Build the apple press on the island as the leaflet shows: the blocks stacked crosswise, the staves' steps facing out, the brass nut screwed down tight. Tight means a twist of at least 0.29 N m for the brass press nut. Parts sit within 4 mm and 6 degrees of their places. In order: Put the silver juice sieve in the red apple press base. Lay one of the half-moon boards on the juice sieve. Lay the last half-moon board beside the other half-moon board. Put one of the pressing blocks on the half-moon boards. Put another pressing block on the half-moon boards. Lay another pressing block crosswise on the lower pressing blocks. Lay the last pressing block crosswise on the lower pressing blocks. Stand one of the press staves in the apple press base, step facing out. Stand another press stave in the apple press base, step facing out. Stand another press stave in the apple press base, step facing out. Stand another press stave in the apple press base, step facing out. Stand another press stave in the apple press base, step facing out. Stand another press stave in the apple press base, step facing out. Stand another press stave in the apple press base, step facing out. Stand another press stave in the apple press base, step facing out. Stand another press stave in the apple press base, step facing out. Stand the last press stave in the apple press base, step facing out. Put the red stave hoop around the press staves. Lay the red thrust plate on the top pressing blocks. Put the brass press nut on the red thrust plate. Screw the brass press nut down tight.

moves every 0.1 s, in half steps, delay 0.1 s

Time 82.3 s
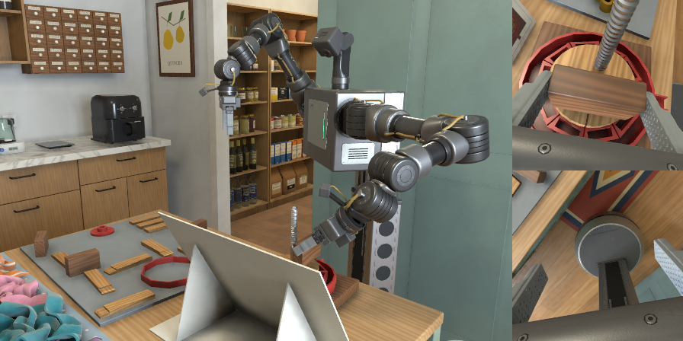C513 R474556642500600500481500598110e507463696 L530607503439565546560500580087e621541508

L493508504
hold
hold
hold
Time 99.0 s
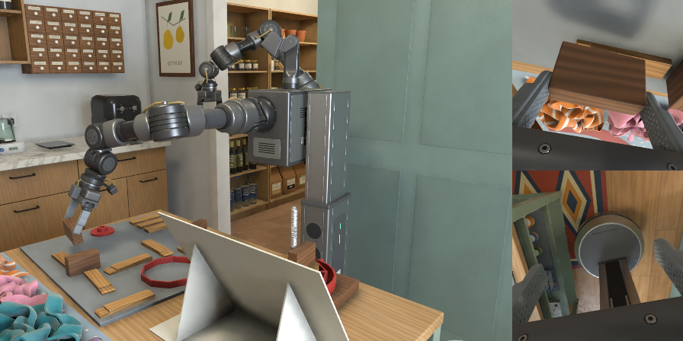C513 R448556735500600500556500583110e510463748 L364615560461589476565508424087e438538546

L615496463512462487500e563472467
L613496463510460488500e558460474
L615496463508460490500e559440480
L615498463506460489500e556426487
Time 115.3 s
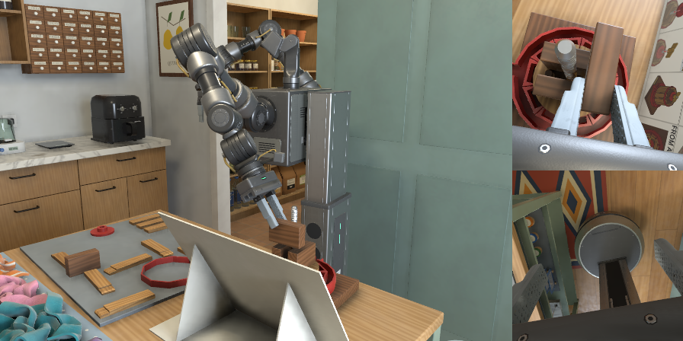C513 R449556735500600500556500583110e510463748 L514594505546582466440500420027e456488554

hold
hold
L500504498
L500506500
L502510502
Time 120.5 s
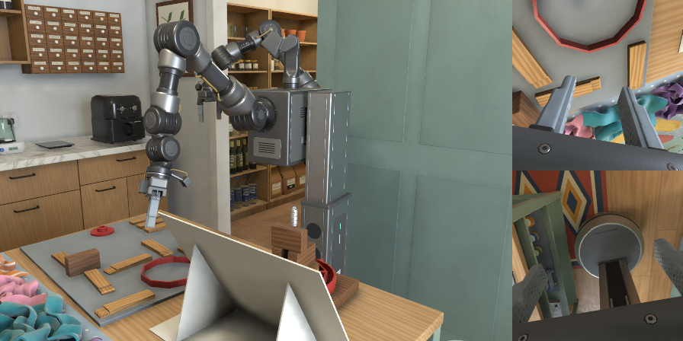C513 R449556735500600500556500583110e510463748 L425605531486591460535467412044e442482569

L397528525507476533500
L399528524507476533500
L401528524507478533500
L407526523508480531500
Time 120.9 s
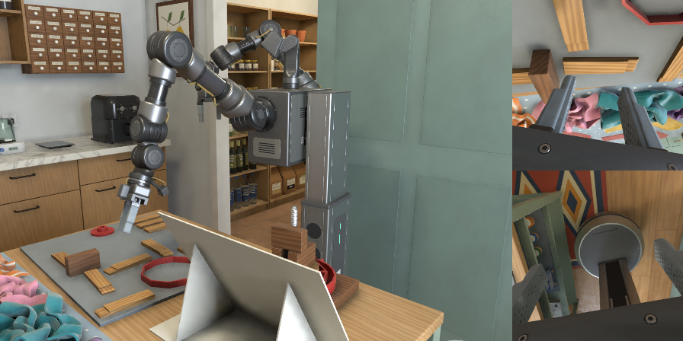C513 R448556735500600500556500583110e510463748 L406610537472587460556481419044e437489567

L416522519507482527500
L432518516507484523500
L447516513506488517500e487508507
L463512507502492512500
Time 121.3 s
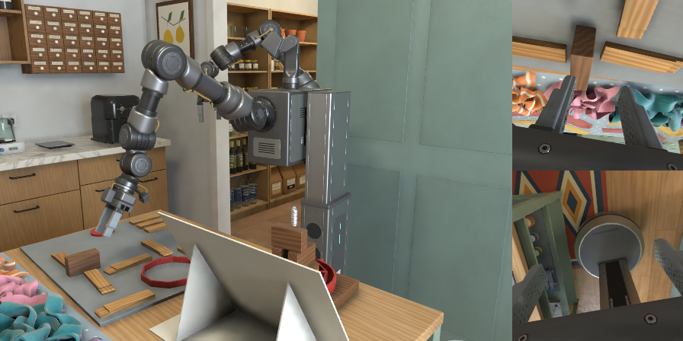C513 R448556735500600500556500583110e510463748 L390614541462583460567495426044e433496564

L476508503502496508500
L488506500
hold
hold
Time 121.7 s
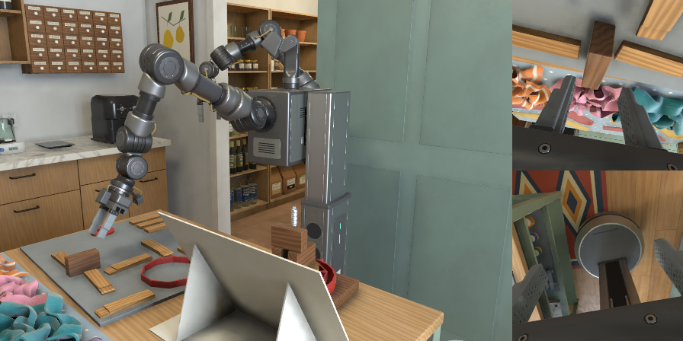C513 R448556735500600500556500583110e510463748 L386615542459582460569499428044e431499564

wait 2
L497508496
L497514495
L495524493
L490532492
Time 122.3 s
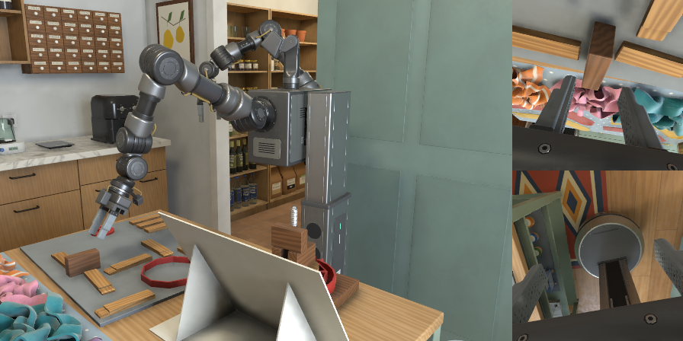C513 R448556735500600500556501583110e510463748 L386615542459582460569499428044e431499564

L488540490
L488542490
L490542490
L490538490
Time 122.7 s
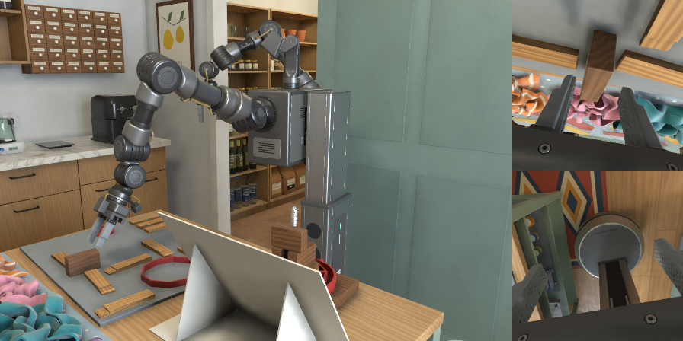C513 R448556735500600500556500583110e510463748 L384623540459582460569499428044e430508560

L490530490
L493524493
L495516495
L497512496
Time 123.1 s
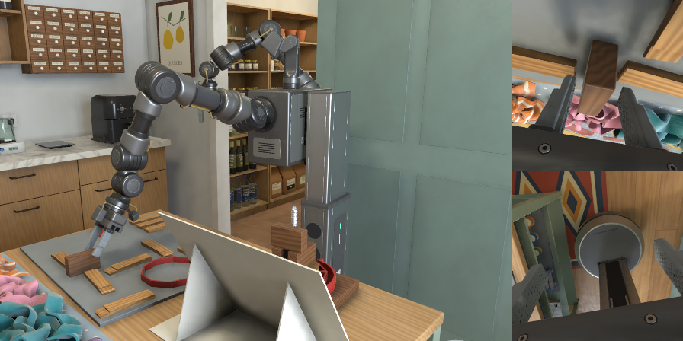C513 R448556735500600500556500583110e510463748 L383627539459582460569499428044e429512559

hold
hold
L497504496502500502460
L497504496502500502460
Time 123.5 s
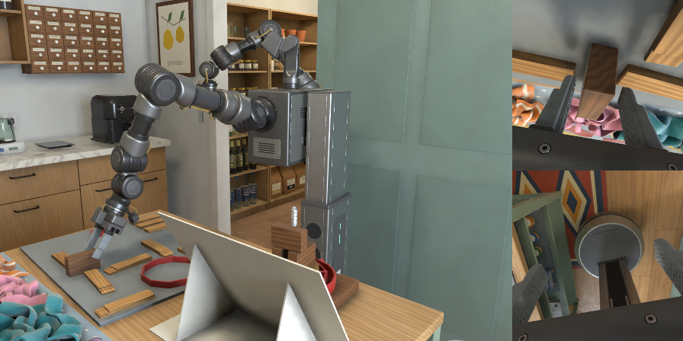C513 R448556735500600500556500583110e510463748 L383628539459582460569499428044e429513559

L497504496500500500460
L498504498500500500460
hold
hold
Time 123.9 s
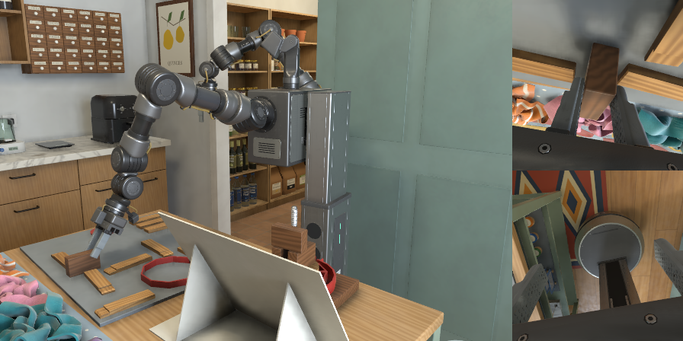C513 R448556735500600500556500583110e510463748 L383628539458582460569500428027e429513558

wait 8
L498506498
hold
hold
L498502498
L498496498
L500484498
L504474497
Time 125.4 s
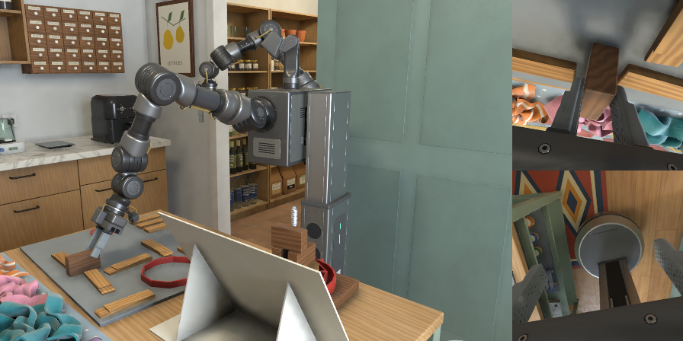C513 R448556735500600500556500583110e510463748 L383628539458582461569500428027e429512559

L516464497502496500500
L529456494504490497500
L547448491507484496500
L563446489509478496500e529410533
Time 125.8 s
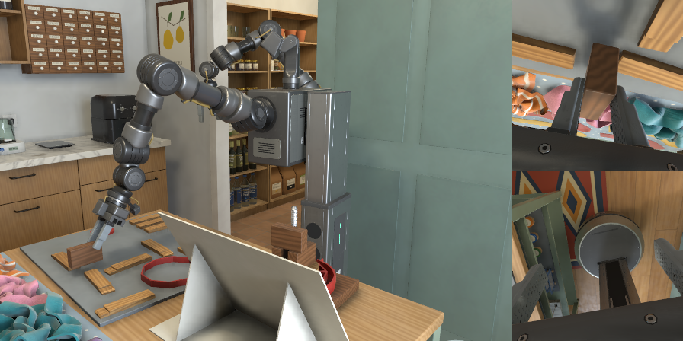C513 R448556735500600500556500583110e510463748 L386621539460583460571501430027e431504561

L583446487511472496500e537408533
L597448485511466496500e544410534
L607450483513462495500e553414530
L615452483513460495500e557416531
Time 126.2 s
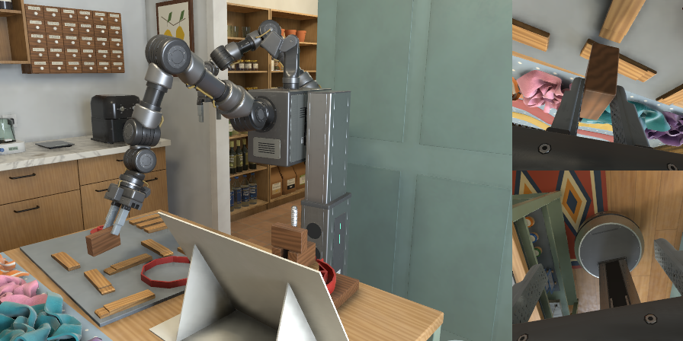C513 R448556735500600500556500583110e510463748 L401609537469586460582504443027e437490565

L615452483511460494500e559420531
L617452483509460494500e562424534
L615454483509458494500
L611456484507460495500
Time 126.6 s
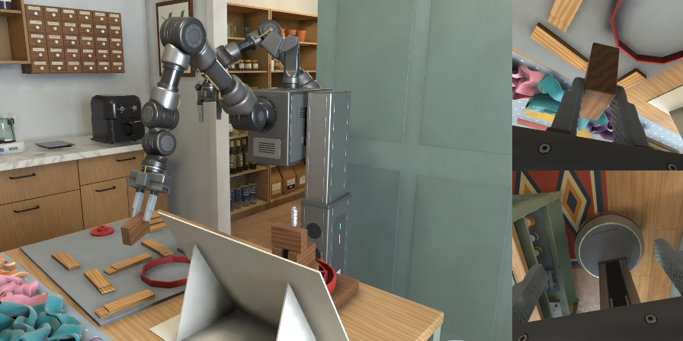C513 R448556735500600500556500583110e510463748 L424599534482590460595504468027e448478568

L581468488503470495500
L549482490501482496500
L529490492501488496500
L523492493502490498500
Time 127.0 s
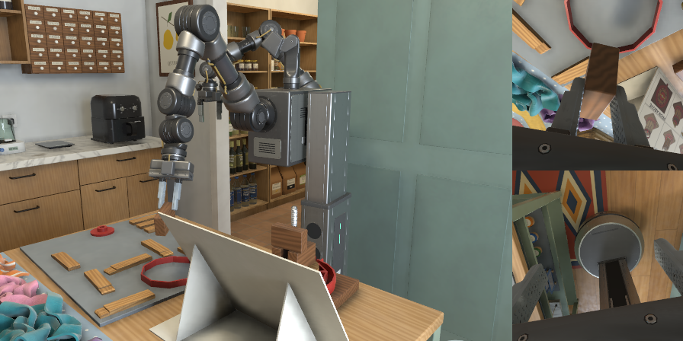C513 R449556735500600500556501583110e510463748 L441592532493592461599503488027e456471572

L525492495502490498500e514472528
L525490495500492500500e503474536
L527494494502492498500e457482560
L526494497502490498500e396502592
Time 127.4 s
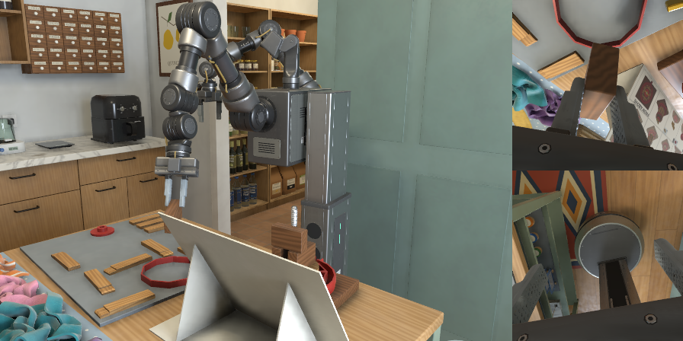C513 R448556735500600500556500583110e510463748 L446590531497592461600502495027e457468574

L539482492499484496500e376518603
L569466488499474496500e429504575
L599454484499464496500e486488544
L619450482499460496500e509480527
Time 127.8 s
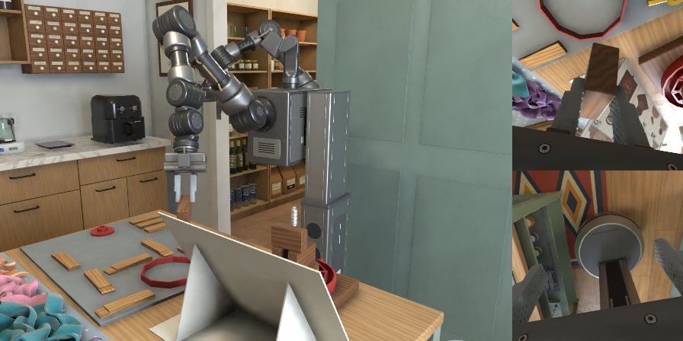C513 R447556736500600500556500583110e510463748 L457585530505592461600499509027e437472588

L623450481497458495500e496494521
L617450483495458495500e480510510
L611452484495458493500e473524497
L611452484492460491500e494512489
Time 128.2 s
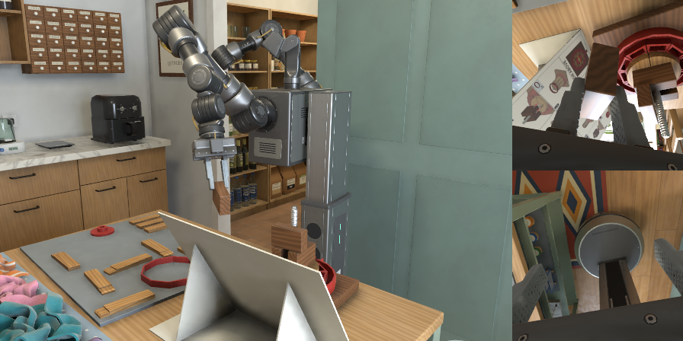C513 R449556735499600500556501583110e510463748 L481574528518591462593497537027e433475587

L613456481490460492500e519496482
L617462483489460494500e536486474
L615478485489462494500
L605498485488464492500e547492460
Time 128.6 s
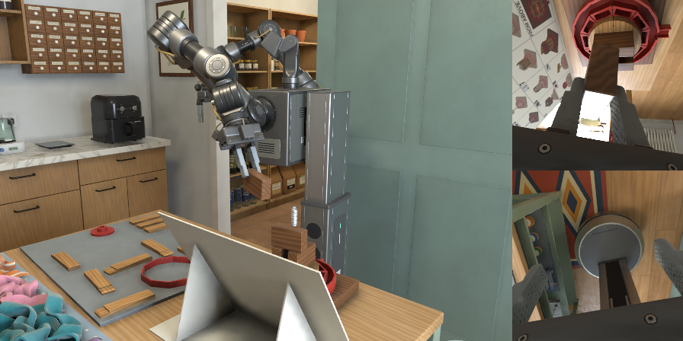C513 R448556735500600500556500583110e510463748 L500566525530588463581497558027e435476583

L589524486490468492500e561486457
L573548487491474494500e572486453
L559570488493480495500e571496447
L542586487493486495500e560516441
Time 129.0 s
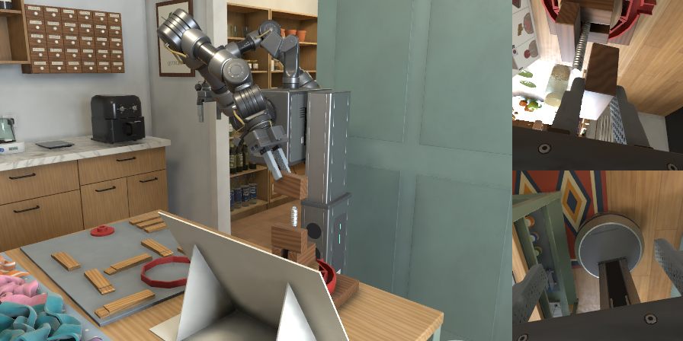C513 R448556735500600500556500583110e510463748 L519569523541584465567499575027e445477572

L524590485495490497500
L507586484
L495572485500498498500
L489554486
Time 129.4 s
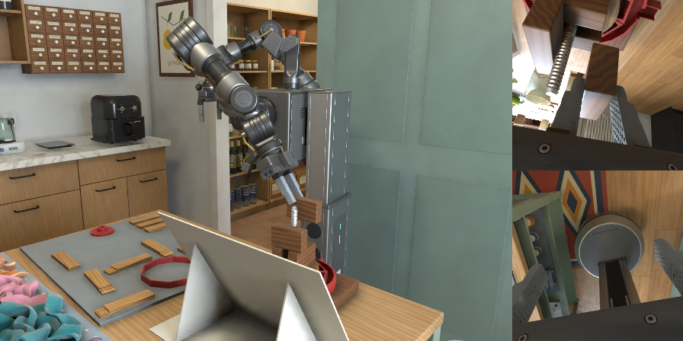C513 R449556735500600500556501583110e510463748 L526585521545582466560500580027e452485559

L491538487
L492522489
L495514493
L495506495
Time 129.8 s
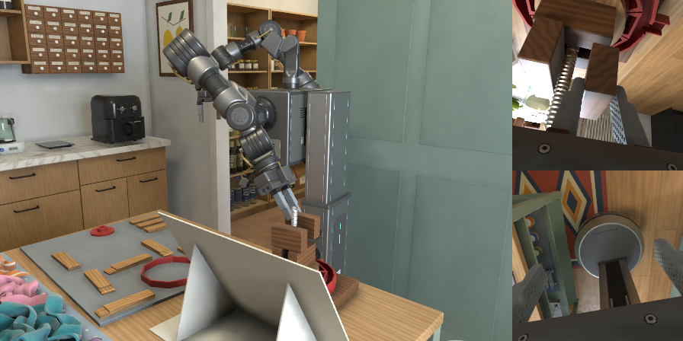C513 R449556735500600500556501583110e510463748 L525594519545582466560500580027e451492554

hold
hold
hold
hold
hold
